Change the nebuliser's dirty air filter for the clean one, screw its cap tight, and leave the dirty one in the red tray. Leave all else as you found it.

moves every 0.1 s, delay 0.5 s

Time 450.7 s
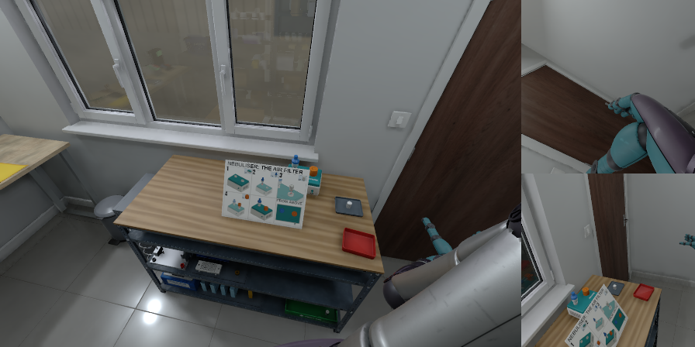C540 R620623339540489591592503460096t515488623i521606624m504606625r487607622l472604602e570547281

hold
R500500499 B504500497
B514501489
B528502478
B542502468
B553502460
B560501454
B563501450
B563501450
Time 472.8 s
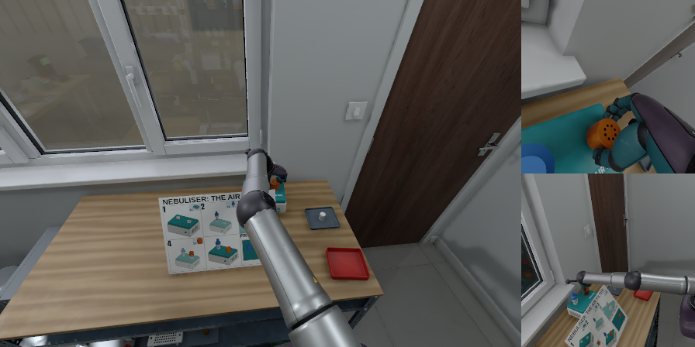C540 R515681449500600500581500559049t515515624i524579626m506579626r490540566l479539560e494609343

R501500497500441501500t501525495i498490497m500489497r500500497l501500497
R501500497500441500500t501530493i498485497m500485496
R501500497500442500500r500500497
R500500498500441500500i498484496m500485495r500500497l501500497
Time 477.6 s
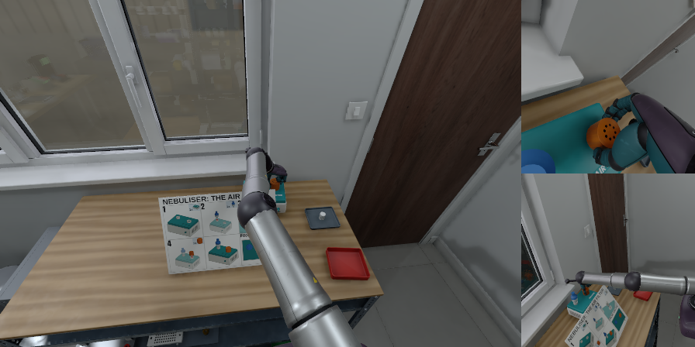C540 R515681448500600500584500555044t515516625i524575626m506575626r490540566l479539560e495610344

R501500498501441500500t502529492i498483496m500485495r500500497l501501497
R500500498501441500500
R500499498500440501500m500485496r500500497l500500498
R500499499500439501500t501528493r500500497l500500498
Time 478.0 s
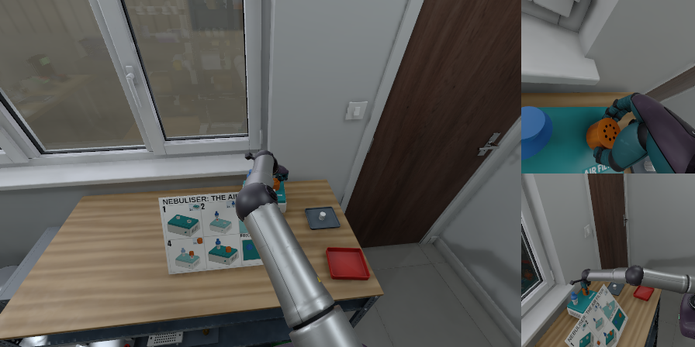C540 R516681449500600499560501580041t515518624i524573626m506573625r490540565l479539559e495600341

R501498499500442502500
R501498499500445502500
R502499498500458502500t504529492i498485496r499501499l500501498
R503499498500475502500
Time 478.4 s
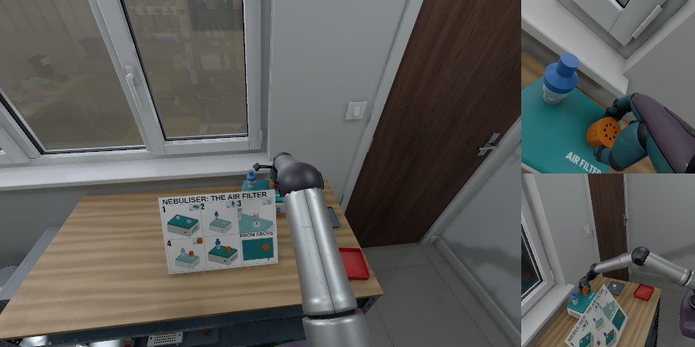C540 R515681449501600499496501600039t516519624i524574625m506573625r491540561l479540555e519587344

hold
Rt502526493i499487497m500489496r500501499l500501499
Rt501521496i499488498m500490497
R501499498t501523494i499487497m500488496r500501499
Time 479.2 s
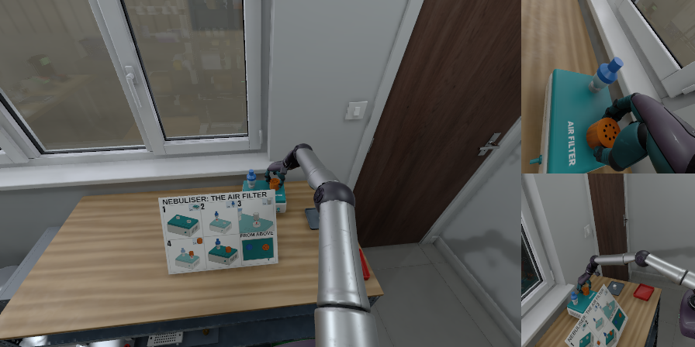C540 R515681448500600500419500559039t515519624i524573625m506573625r490541557l478541551e544607349

R501499498500505500500t500495500i500505500m500505500l500499501
R500499499500520500500t500492500i499509500m500509500r500499503l501498503
R500499498500536499500t500495500i499506500m500507500r500500506l501498505
R500499498500549499500m500503500r500500504
R500500497501556499500t500501500i500499500r500499503
R501500498501559500500t500501500i500499500r500500502l500500502
R502499499501559500500r500500502
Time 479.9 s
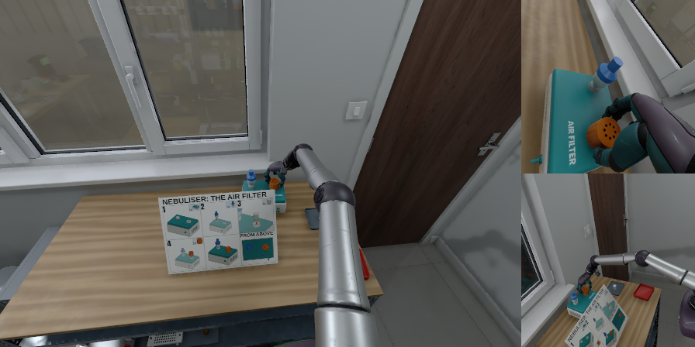C540 R515681448500600499420500560047t515515624i524577626m506577626r490540557l478541551e544607349

R502497500501560499500r500500502l500500502
R501495501501560499500r500500502l500500502
R499495501501561498500
R498494501502561498500r500501501
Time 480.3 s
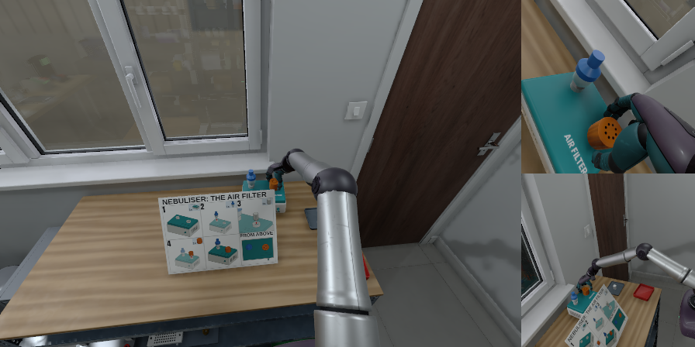C540 R515681448500600498457502590057t515511624i524583626m506583626r490540562l479539556e537591346

R498497500501556498500l500500501
R498499499501538498500
hold
hold
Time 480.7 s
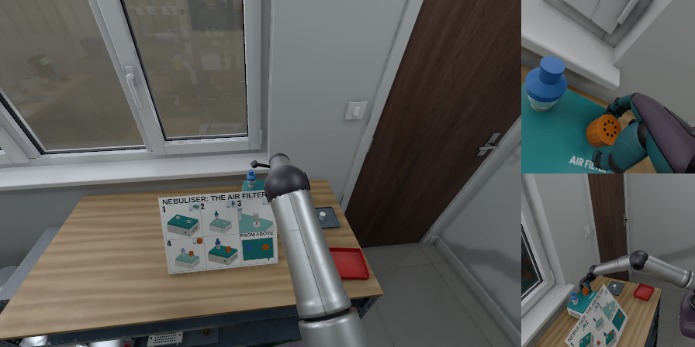C540 R516682448499600498525502597056t515511624i524582626m506583626r490540565l479539558e507589342

R500499498
hold
hold
hold
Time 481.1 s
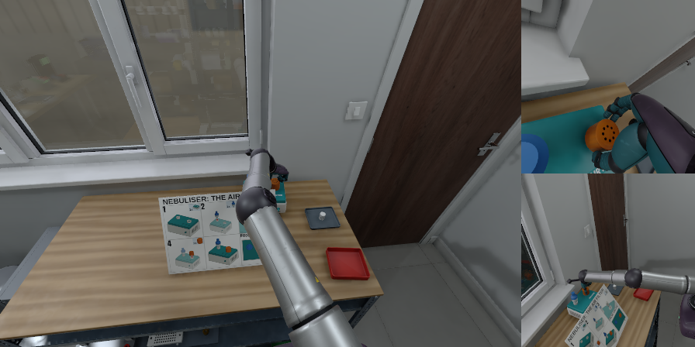C540 R516681449499600500578500563056t515511624i524582626m506582626r490540566l478539559e495606343

Rt500505500i500495500m500495500
hold
Rt500505500i500495500m500495500
Rt500504500i500495500m500494500
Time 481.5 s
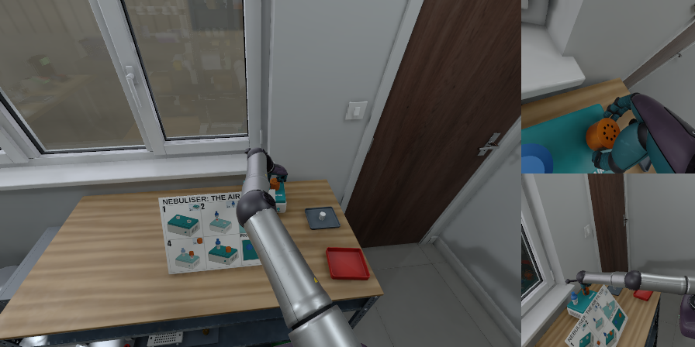C540 R515681449500600500581500559056t515511624i524582626m506582626r490540566l478539560e494608343

Rt500504500i500494500m500494500
R501499499500496500500t500499500i500494500m500494500
R502499499500480501500t500501500i500498499m500499499
R501499499500461501500t501512499i499495499m500495498r500500499l501500499
R501499498500447501500t501524495i499491498m500491497r500500497l501500497
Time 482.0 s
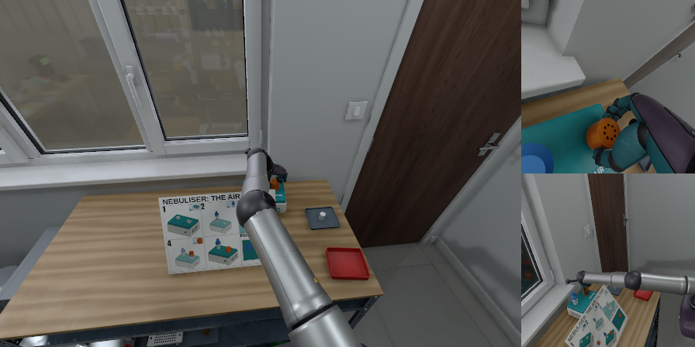C540 R515681448500600500581500559048t515515624i524578626m506578626r490540566l478539560e494608343

R501500498500441500500t502530492i499487497m500488496
R501500498500441500500i499486497m499487496r500500497
R501500499501442500500t501528492i498484496m499485495r500500497l501500498
R500500499501441501500l501501498
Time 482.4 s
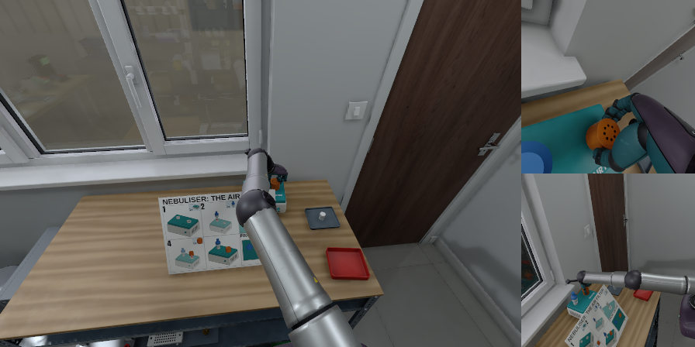C540 R516681449500600500577500564043t515515624i524573626m506573626r490540566l478539560e494606342

R500499499500439501500r500500497l500500498
R501498499500439501500r500500497l500500498
R501498500500440502500
R502498499501452502500m501486496r500501497l500501498
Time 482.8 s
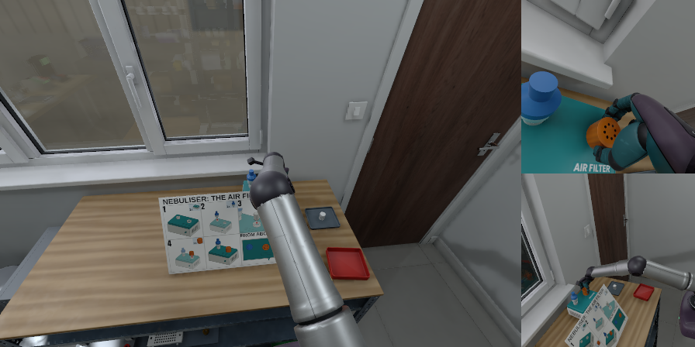C540 R516681449500600499532501595039t516519624i524574625m506573625r490540563l479539557e507590342

R502498499501471502500
hold
Rt501530492r499501499l500501499
R502498498500499500500
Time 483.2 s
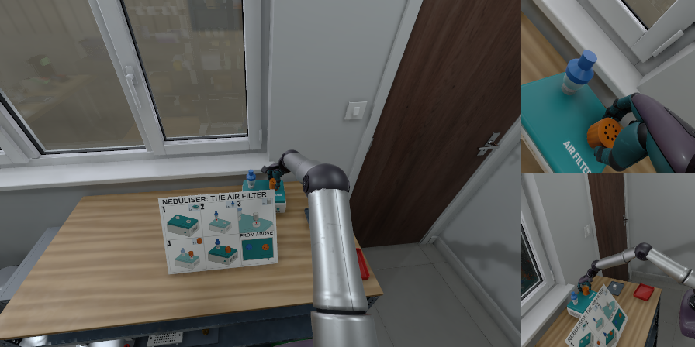C540 R514681449502600499456502590039t515519624i523573625m505573625r491540560l479539554e536591346

hold
Rr500502499l500501499
Rt501522495i499489498m499489497r500501499
Rt500508499i500496499m500496499r500500499
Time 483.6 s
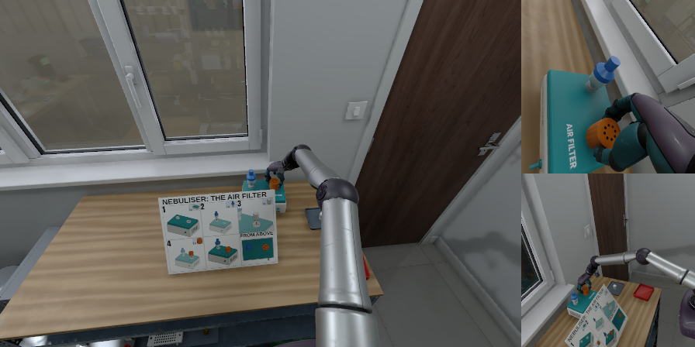C540 R515681449500600500423500564039t515518624i524572625m506572625r491541557l479540552e544604349

Rt500499500i500501500m500501500r500499501l500499501
Rt500497500i500503500m501503500r500499501
R501499499500504500500t500495500i499504500m500504500
R500499499500520500500t500492500i499509500m500509500r500500503l500500501
R499500498499539500500t500494500i499509500r500499504l501497503e480457489
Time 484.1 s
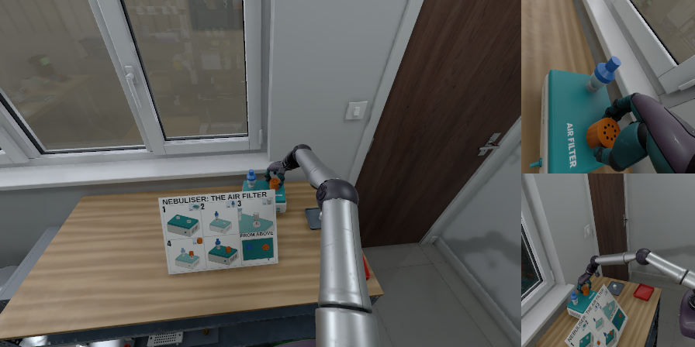C540 R515681448500600500422500563040t515518624i524573625m506573626r490543556l478542551e545604349

R499500497500553500500t500497500i500504500m500504500l501498505
R500500497500559500500r500499506l501499503
R502500498501561500500t500501500i500498500l501500502
R502498500501560499500r500500504l500500502
R501497501501560499500r500500502l500500502
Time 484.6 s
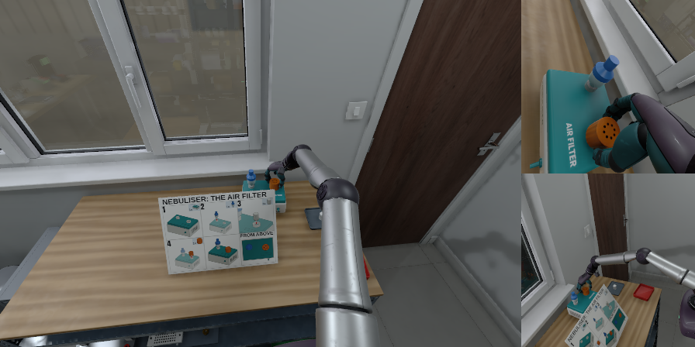C540 R515681449500600500426500568050t515513624i524579625m507578626r490542557l478541552e544602348

R499495501501560499500l500500502
R498495500502560498500r500500501
R498496500501558498500l500500501
R498498499501552498500
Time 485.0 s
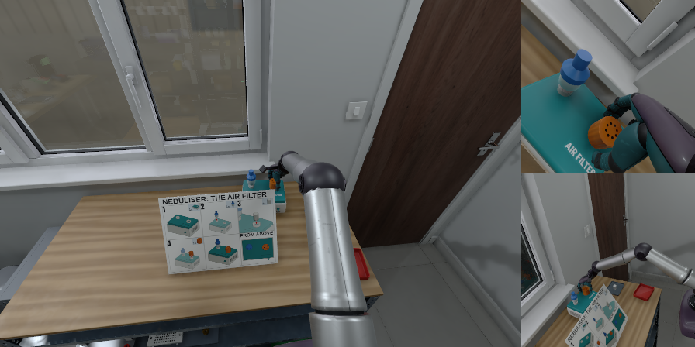C540 R515682448500600498482502598057t515510624i524583625m507582626r490540564l479539556e527587344

R499500498500535499500
R499501497500518499500
Rl501500501
hold
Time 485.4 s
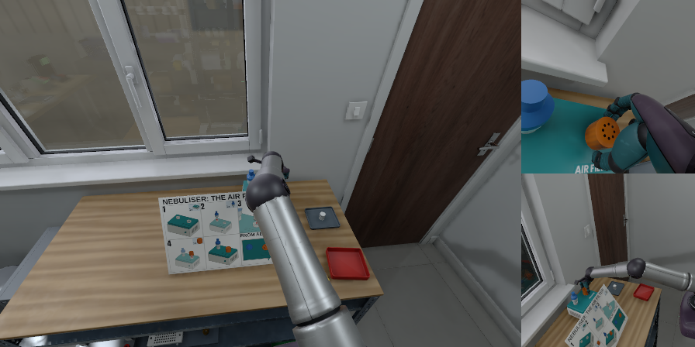C540 R516681448498600499542502591056t515511624i523582625m507582626r490540566l478539558e498595341

hold
hold
hold
Rt500505500i500495500m500494500
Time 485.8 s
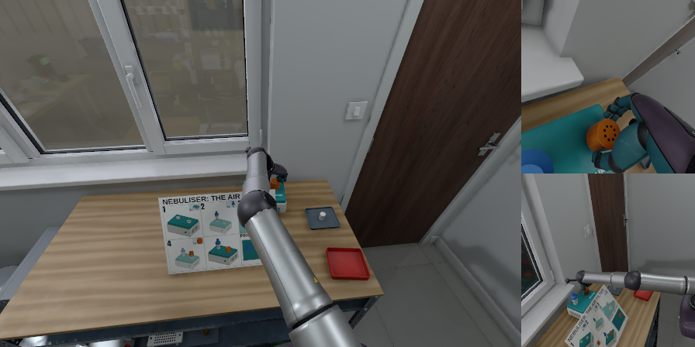C540 R515680449500600500583500556056t515511624i523582625m507582626r490540566l478539559e495609343

R501499499
R501499499500499500500t500505500i500495500m500494500
Rt500504500i500495500m500494500
Rt500504500i500495500m500494500
R501499499500496500500t500504500i500495500m500497500
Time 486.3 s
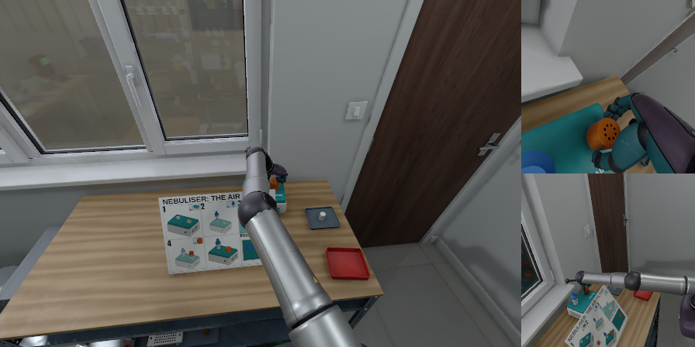C540 R515681448500600500584500554056t515511624i523582625m507582626r490540566l479539560e495610344

R501499499500481500500t500499500i500498500m500500499
R501499499500462500500t500510499i500496499m500494498r500500499l500500499
R501499498500448501500t501521496i499491498m500489496r500500497l500500497
R501500497500442501500t502530492i499487497m499485495l501500497
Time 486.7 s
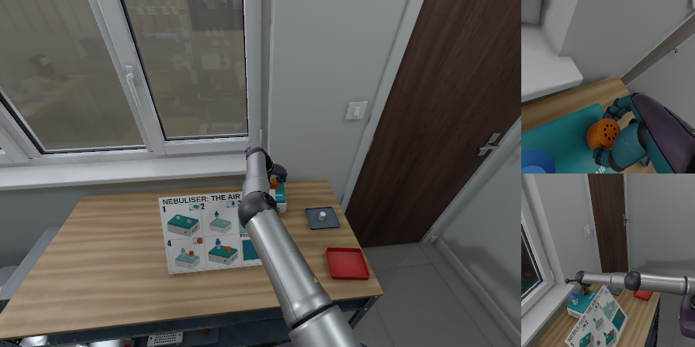C540 R515681449500600500584500555045t515516624i523577625m506575626r490540566l479539560e495610344

R502500498500441500500r500500497
R501500498501441500500t501529492i498485497m499484495r500500497l501501497
R501500498501441500500t501528492
R501499498500440501500r500500497
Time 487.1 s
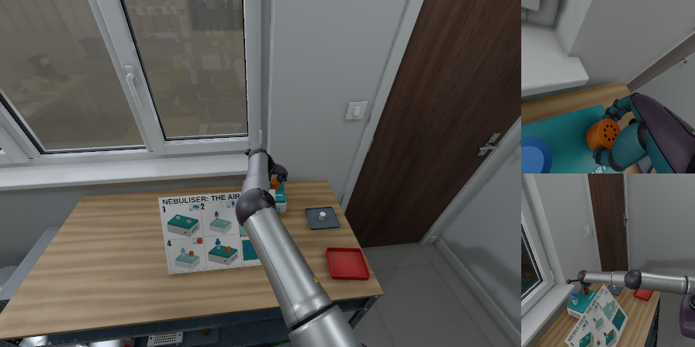C540 R515681449500600499572500569042t515516624i524573625m506574625r490540566l479539560e494604342

R501499499500440501500r500500497l500500498
R501498499500442502500
R502498500500445502500m501484495r500501497l500500498
R503498499500458502500
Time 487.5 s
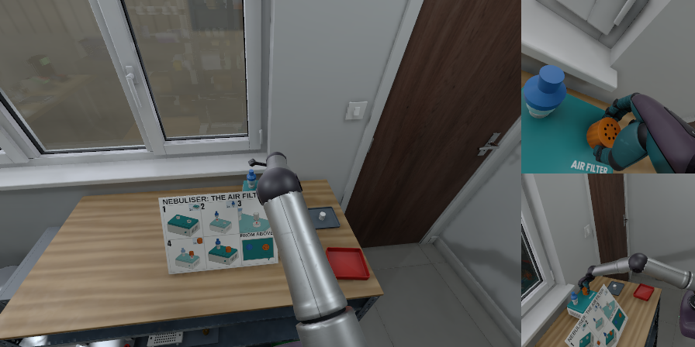C540 R515681449500600499521501598039t516519624i524573625m506573625r490540563l479539557e511588343

R503499499500475501500
Ri499487497m500486496r499501499l500501499
R502499498
hold
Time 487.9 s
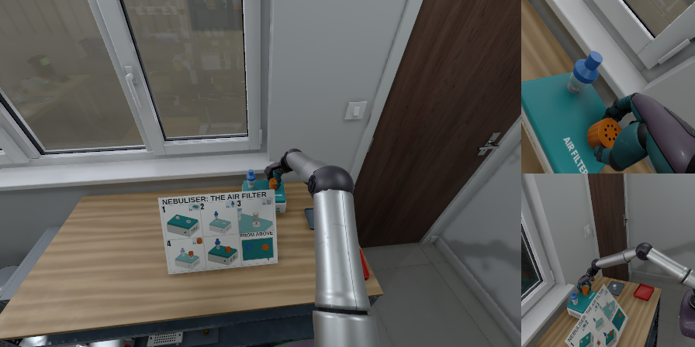C540 R514681449502600499447501585039t515519624i523572625m505573625r491540559l479540553e539593346

Rt500521496i498491498m500489497r500501499l500501499
Rt500514498i499493499m500492498
Rt500504500i500498500m500497500l501500500
Rt500499500i500501500m500501500r500499501l500499501
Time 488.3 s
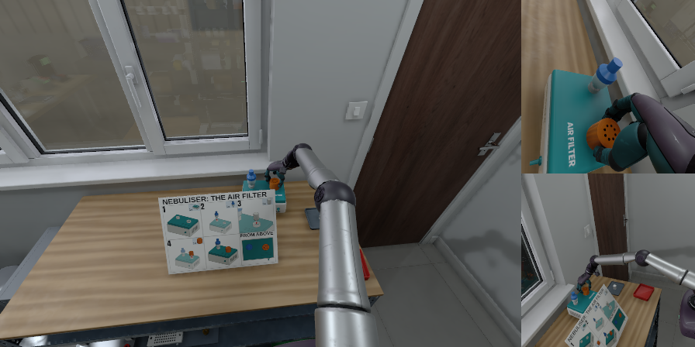C540 R515680449500600500420500560039t516518624i524572625m506572625r491541557l479540552e543607349

Rt500497500i500503500m500503500
R501499498500505500500t500495499i500505499m500505499
R500499499500519500500t499492499i499509499m500509499r500498503l501499504
R500499498500536500500t499495500m500507499r500499506l501499503
R500499498500549500500i499504500m500504500e472447487
R500500497501556500500r500500503l500499504
R501500498501559499500t500501500m500499500r500500502
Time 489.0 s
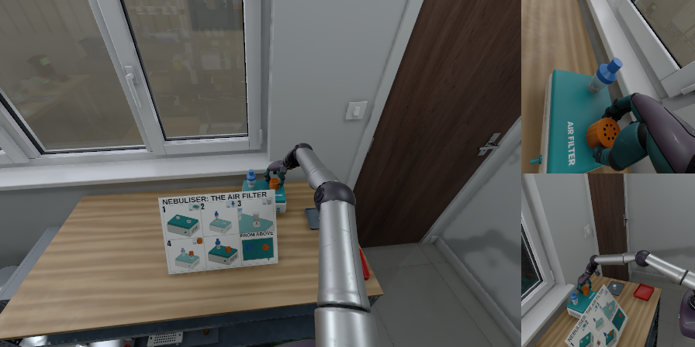C540 R515680449500600500419500559043t516517625i524575626m507575626r490541557l478541552e544607349

R502499499501560499500i500499500r500500502l500500504
R502497500501560499500r500500502
R500495501501560499500r500500502
R499495501501561499500
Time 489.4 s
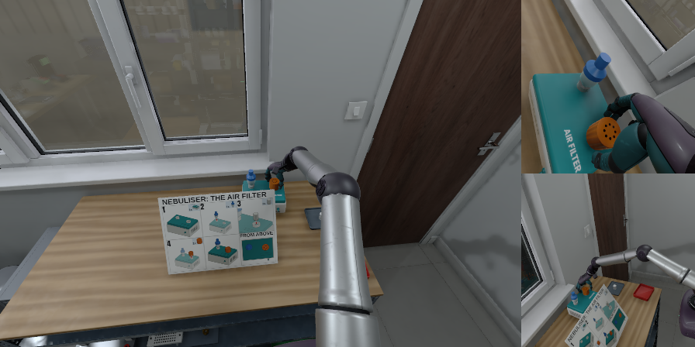C540 R515681448500600499443501582058t515510624i523583625m507583625r490540562l479540555e541595347

R498495501501561498500
R498497500501555498500
R498499498501538498500
hold
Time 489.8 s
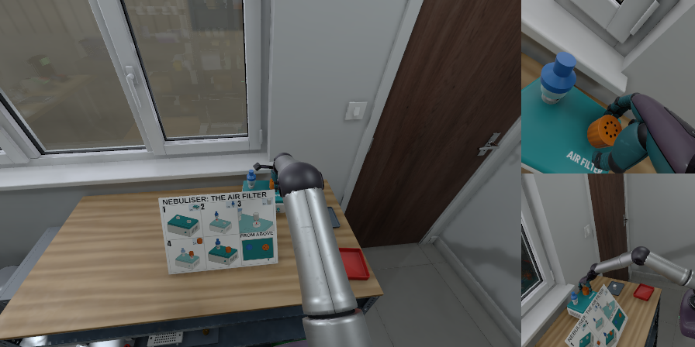C540 R516682448499600498499502600057t515511624i523583625m507582625r490540564l478539559e514587343

hold
hold
hold
R500500499
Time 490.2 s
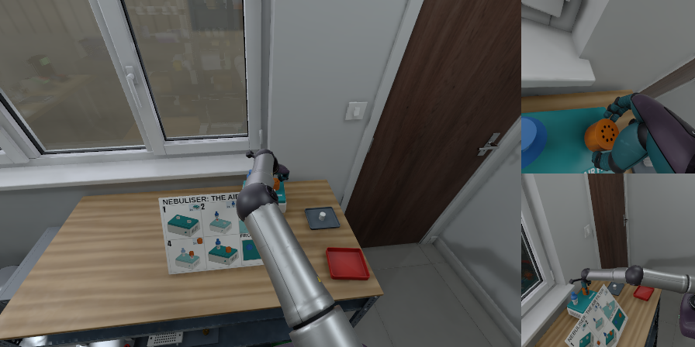C540 R516680449499600500570501571056t515511624i523582625m507582625r490540566l478539560e495603342

hold
Rt500505500i500495500m500495500
hold
Rt500505500i500495500m500495500
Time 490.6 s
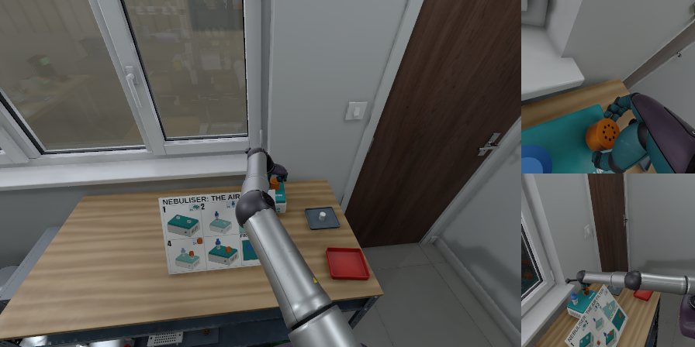C540 R515680448500600500581500558056t515511624i523582625m507582625r490540566l478539560e494608343

Rt500504500i500496500m500495500
R501499499500499500500t500504500i500496500m500495500
Rt500504500i500496500m500495500
R502499499500494500500t500499500i500496500m499500500
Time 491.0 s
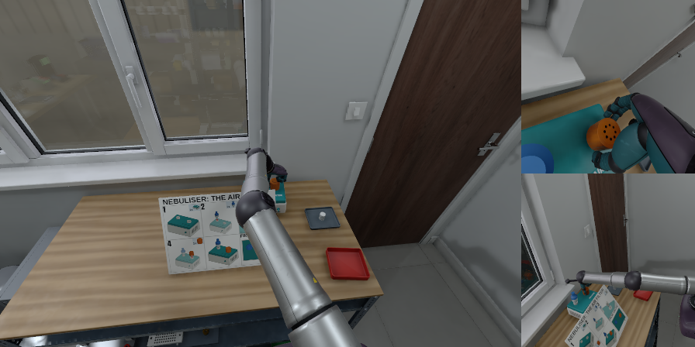C540 R515681448500600500581500559055t515512624i523581625m507581625r490540566l478539560e494608343

R501499499500477500500t500502499i501500500m500499499
R501499498500460500500t501514498i500496499m500494498r500501498l501500498
R501499498500447501500t501526494i499491498m500488496r500500497
R502500497500443501500t502529493i498487498m499486496l501500497
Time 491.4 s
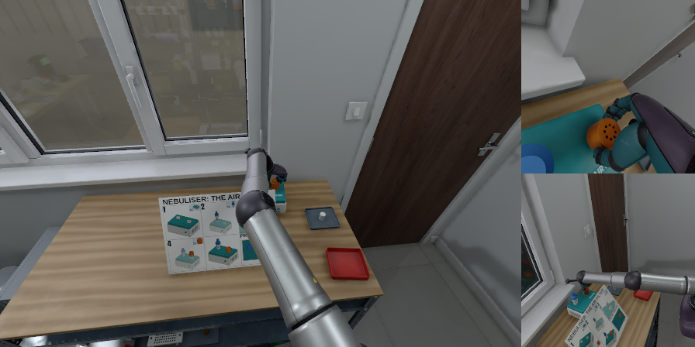C540 R515681449500600500581500559044t515516624i523576625m507576625r490540566l478539560e494608343

R502500498500441500500t501527493r500500497
R502500498500441500500t501527493i499486497m500485496r500500497l501500497
R501500499500441500500t500527493i499485497r500500497
R501499499500441501500r500500497l500500498
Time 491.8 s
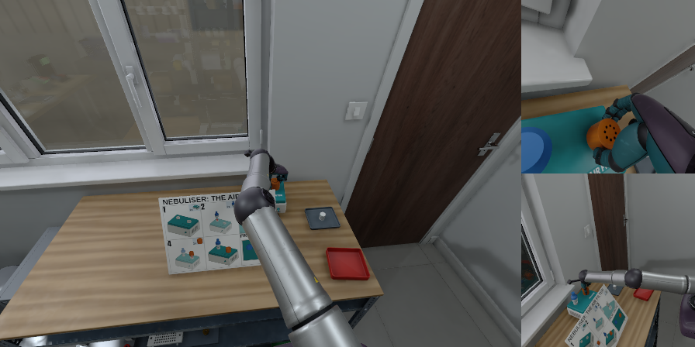C540 R515681449500600500572500570043t515516624i524574625m506574625r490540566l478539559e494602341

R501499499500441502500r500500497l500500498
R502498499500446502500
R503496499501463502500i498487497r500501498l500501498
R503494499
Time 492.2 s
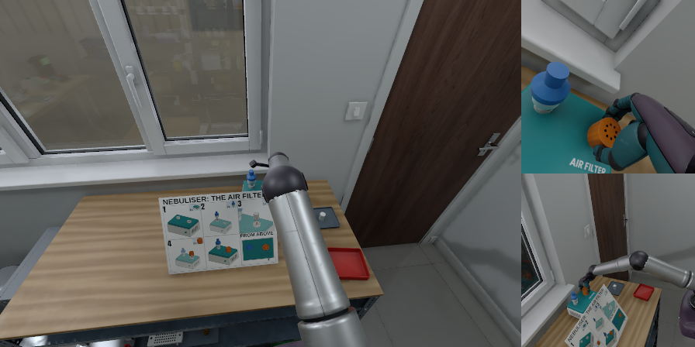C540 R515681448501600499505501600039t516520624i523574625m506574625r490540562l479539556e514587343

hold
Rt503528492r499501499l500501499
hold
hold
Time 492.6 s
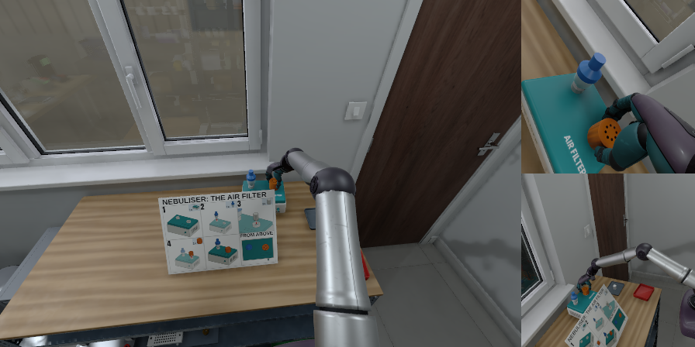C540 R514680449502600499448502585039t514519624i524573625m507574625r491540559l479539554e540595347

R501490499t504528492r500502499l500501499
R501481499
R501469499500503500500
R502463496500506500500
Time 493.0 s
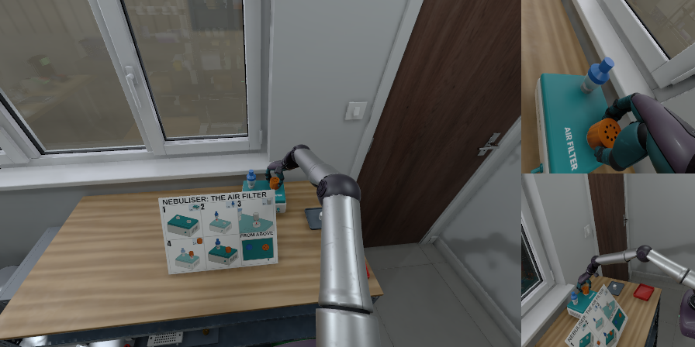C540 R515679448500600500429500571039t514519624i524573625m507574625r490541557l479541552e544599348

R508463482500511500500
R515466465500516500500
R523480447499518500500
R527496437499519500500t501527492m499485495
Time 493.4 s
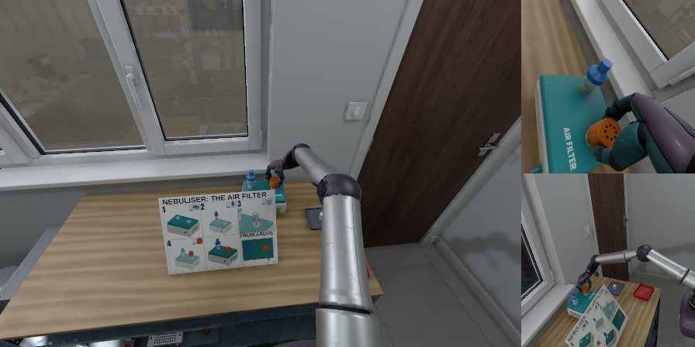C540 R515677448500600500429500571039t516519624i524573625m507574625r490542556l478542551e544598347

R529518436499518500500
R527534439499517500500
R524547445499515500500
R521554450500513500500
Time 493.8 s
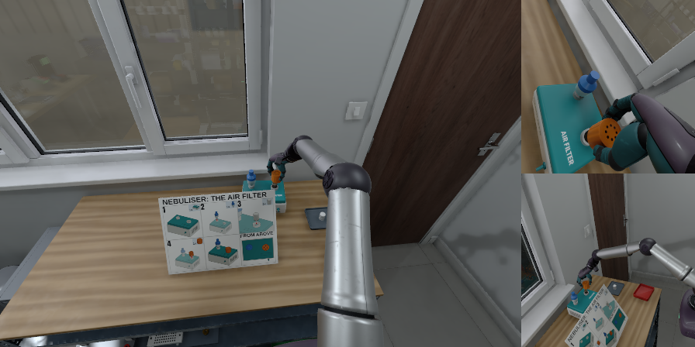C540 R517665444500600500437500578039t517519624i523573625m507574625r490543556l478542551e545584341

R519559455500512500500
R518562458500511500500t500527493
R514558467499510500500
R509551477499507500500
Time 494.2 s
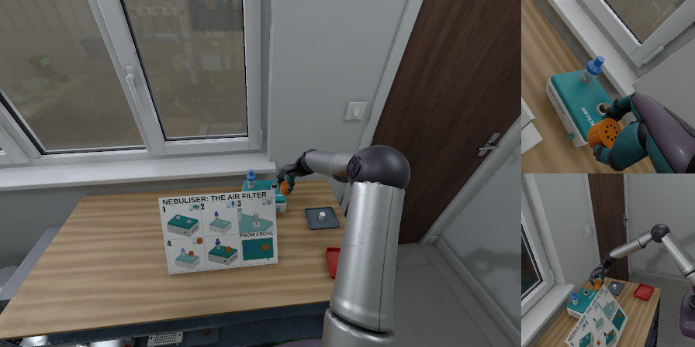C540 R526668424500600500456500590039t517520624i523573625m506574625r490543556l478542551e550566328

R504540488500505499500
R501531494
R500521497
R500514499500501500500
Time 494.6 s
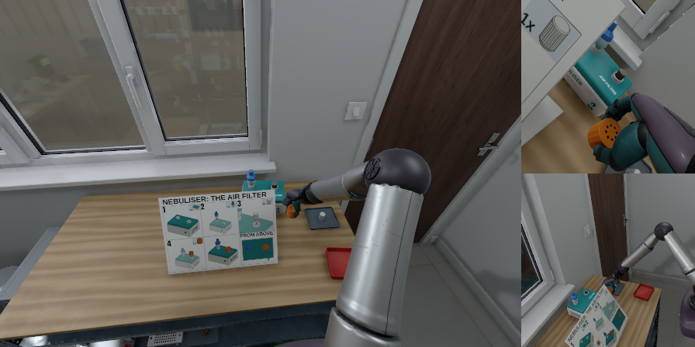C540 R532684410500600500468500595039t517520624i523573625m506574625r490543556l478542551e557568327

hold
hold
R500500499
hold
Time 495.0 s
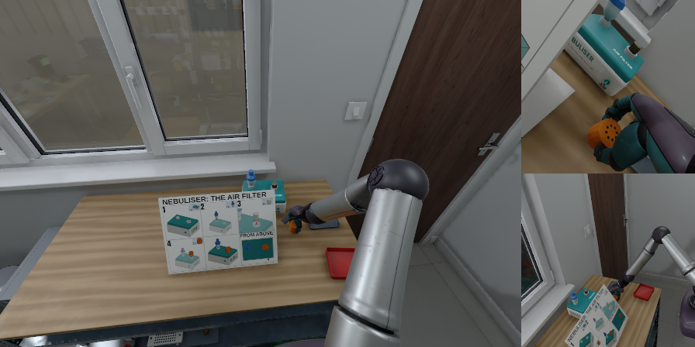C540 R534703402500600499477501597039t515519624i523573625m506574625r490543556l478542551e562577332

hold
hold
hold
hold
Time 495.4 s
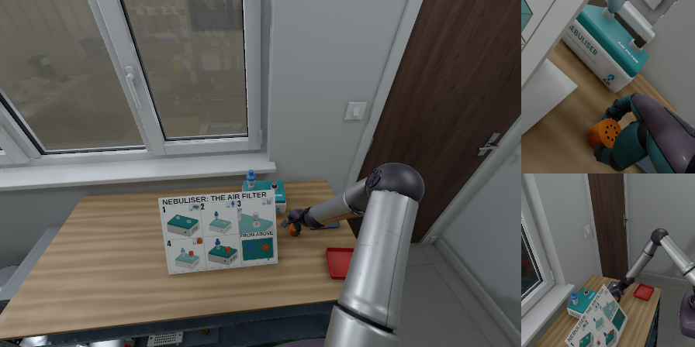C540 R534706402500600499478501597039t515519624i523573625m506574625r490543556l478542551e563580333

R499500499
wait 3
R500499499t500517497i500493499m500491498
R500498499t500503500i500499500m500498500
R500497499t500498500i500502500m500502500
R500493499500502500500t500497500i500504500m500504500
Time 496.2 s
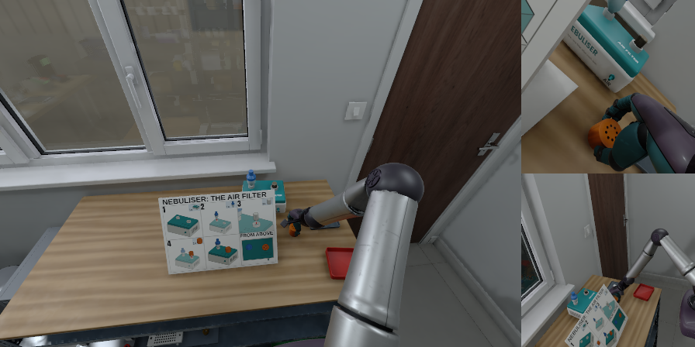C540 R534707402500600499478501597039t515519624i523572625m506574625r490543556l478542551e563580333

R500473499500511500500t500493500i500508500m500508500r500499501l500499501
R500452499500519500500t500489500i500512500m500512500r500499502
R500441499500526500500t500492500i500509500m500508500r500498506l501498505
R500446499500526500500t500497500i500504500m500503500r500499504l501499504
R500464500501519500500l501499506
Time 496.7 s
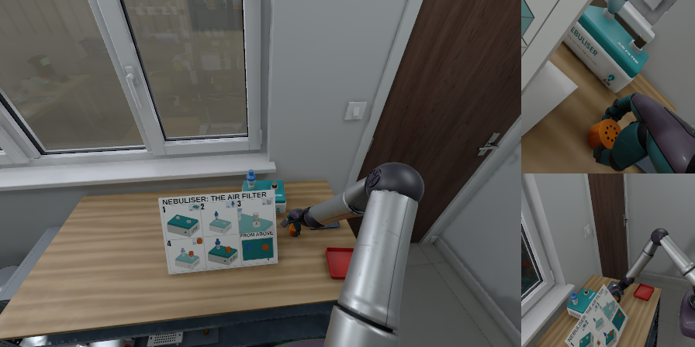C540 R534706402500600499478501597043t515517624i524574625m506575625r490543556l478542551e563580333

R500480501501511500500r500498503l500499504
Rr500498503l500499504
Rr500499503l500500502
R501500499r500500502
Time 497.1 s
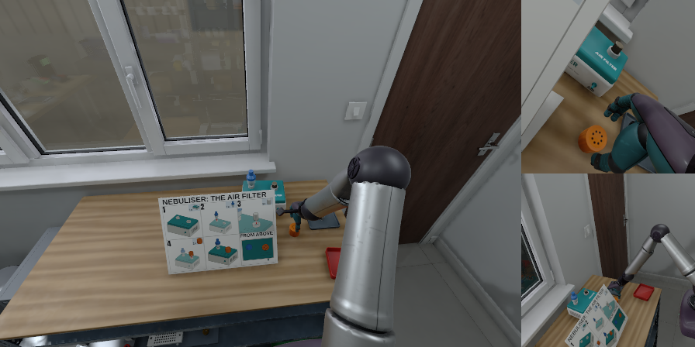C540 R534694402500600499495501600062t515508625i524585625m506586625r490541558l478541552e549567330

hold
Rr500501501
Ri500501500r500501501
Rt500498500i499504501m500495498
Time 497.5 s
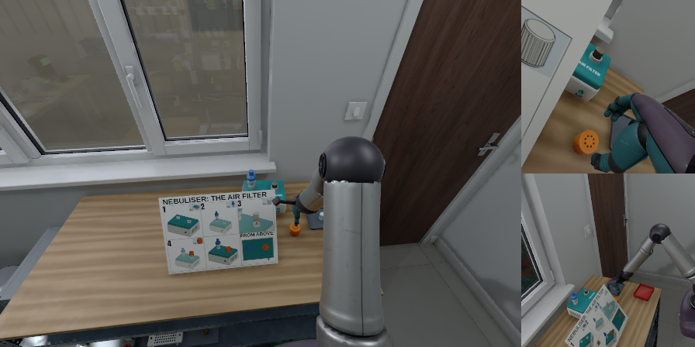C540 R534685403499600500512500599062t515508625i524585625m506585625r490539563l478539559e534560326

Rt500492501i497510501m499481490
Rt500485500i494515500m499463470
Rt500483499i494516498m500465456
Rt500487497i494510497m501479461
Rt500494498i497504498m501494478
Rm501499492
hold
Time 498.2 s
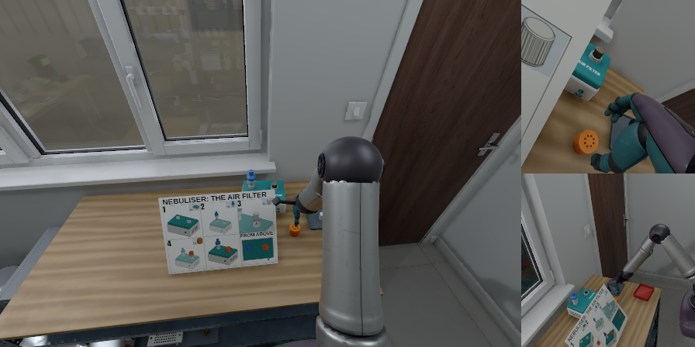C540 R534685403499600500512500599063t515506625i523590626m506578623r490540565l478539559e533560326

Rm500500499
Rt500499500
hold
hold
